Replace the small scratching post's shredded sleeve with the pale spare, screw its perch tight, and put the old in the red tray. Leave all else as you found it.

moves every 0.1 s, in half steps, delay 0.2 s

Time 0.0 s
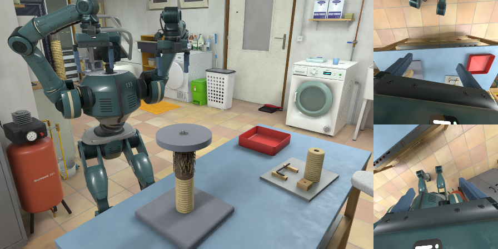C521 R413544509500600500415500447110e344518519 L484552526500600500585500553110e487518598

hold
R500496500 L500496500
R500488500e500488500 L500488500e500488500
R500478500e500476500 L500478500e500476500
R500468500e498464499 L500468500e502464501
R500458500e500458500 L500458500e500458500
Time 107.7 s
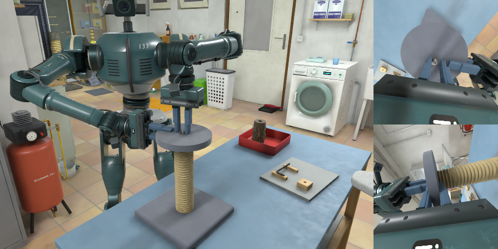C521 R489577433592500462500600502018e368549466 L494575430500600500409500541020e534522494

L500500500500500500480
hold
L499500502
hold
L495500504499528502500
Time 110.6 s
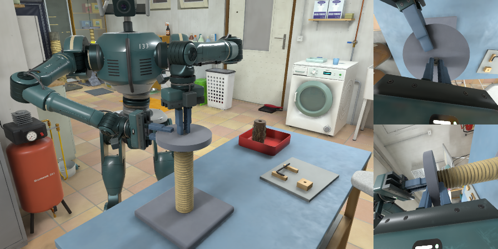C521 R488577433592499462501600501018e368550466 L495575429500600499588501547012e535526493

hold
hold
hold
hold
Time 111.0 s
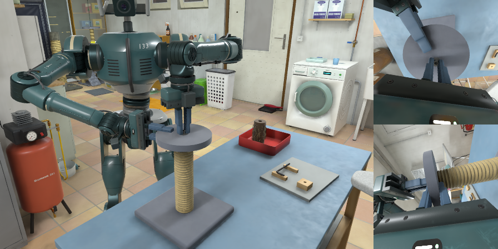C521 R488577433592499462501600501018e368550466 L495575429500600499589501547012e535525493

R499498502500500500512 L502498501500498500510
L502498501500498500509
hold
hold
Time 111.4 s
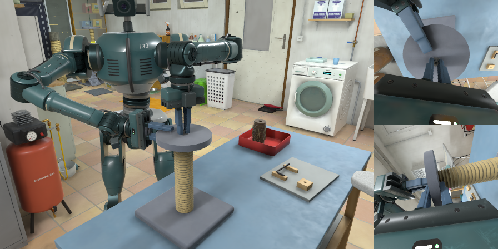C521 R488576433592499462502600501027e368550466 L495575429500600499588501547011e535525493

hold
L500500500
R500502500 L498496499
L500478500
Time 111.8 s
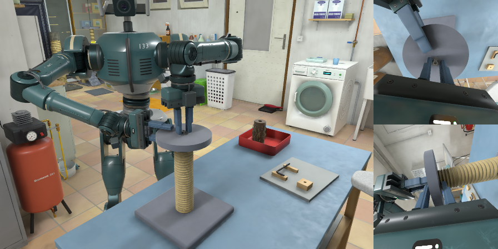C521 R488576433592499462502600501030e368550466 L495575429500600499588501547020e535525493

R496502503 L506460506500500500504
R479500509 L533456523500496500500
R458500518 L564466542502488501500
R443500526506498501500 L593480560503474504500
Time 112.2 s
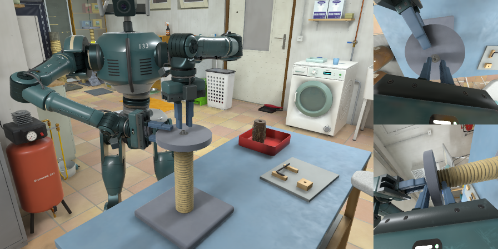C521 R487577434592499461501600502030e367550466 L498568431500600499588501548024e537522495

R436500529518494505494 L606494569504462505500
R438490526540488510500 L610506574507454504500
R451478519561486517500 L608514573506448506500
R467466510576490523500 L608528570506444506500
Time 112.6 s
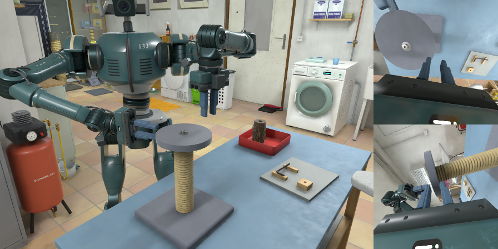C521 R474576440594508466497599516024e353545470 L519566445497600501573501569024e553524511

R481458506580498528500 L604544568505442507500
R484456500580508532500 L599560565507440508500
R483458498576518537500 L594566561504438509500
R481460497572530539500 L593570560502436508500
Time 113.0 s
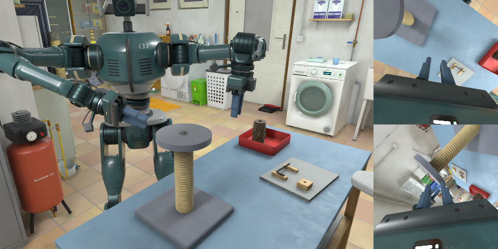C521 R468570441591538481481577561024e350526471 L539573457492600502542502591024e563528525

R480460498567538541500 L591572559501436510500
R482460499561544542500 L592574557501438510500
R481460497557550542500e581418549 L592574557500440509500
R480462496549558543500e568448537 L592574557498442508500
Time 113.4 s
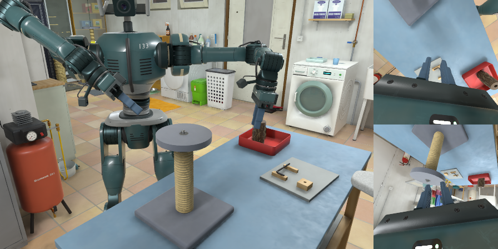C521 R464562440572569490484530594024e364495479 L558588470484599498496501600024e570535544

R478464495545562543500e559470525 L593572555498444508500
R478462495539566542500e555484516 L591574554497448505500
R478460495533570543500e551496507 L586580551497454505500
R477458492527574542500e551506498 L570590543497462505500
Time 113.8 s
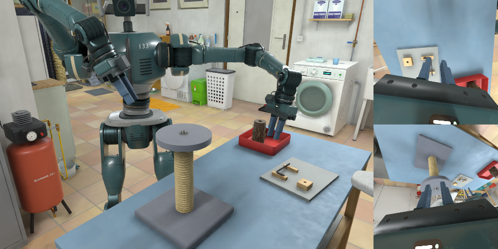C521 R460554439543590495522495598024e379482487 L578604482480597490455500589024e571538558

R478456490522574539500e550514491 L553592531496472503500
R479456489517568536500e548522487 L528574515498486499500
R482458488511556531500e545528484 L511550506
R488462484506536519500e532526483 L502526501
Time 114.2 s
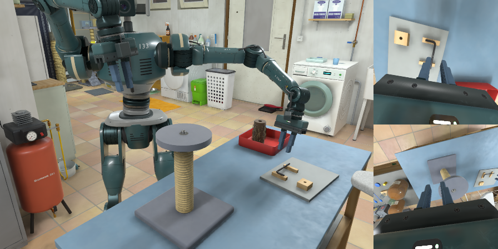C521 R455543437509600498574494568024e392484486 L592624490480596482434500575024e571540560

R495470484502516508500e519522485
R497484489501506503500e508516489
Re501510494
hold
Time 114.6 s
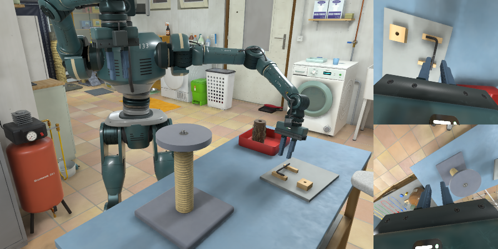C521 R454537434501600500584500554024e397488484 L592628490481597483434500575024e571541559

hold
L500502500500500500497
L501520498
L504538497500502500500
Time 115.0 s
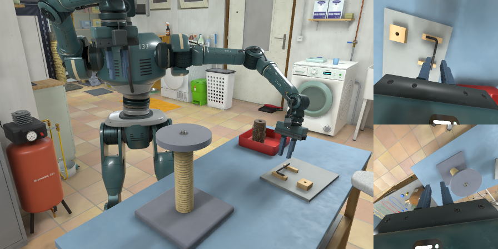C521 R454537434500600500584500554024e397489483 L592627490481597482434501575023e571541559

L505548496
L504546497502502501500
L503540499e498508467
L501532498e496506477
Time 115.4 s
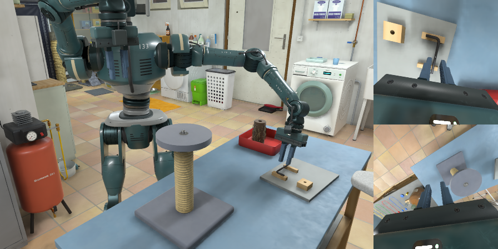C521 R454537434500600500584500554024e397489483 L593635490480597483435500576021e571543555

L501516498
R500500500
hold
L500500500500500500479
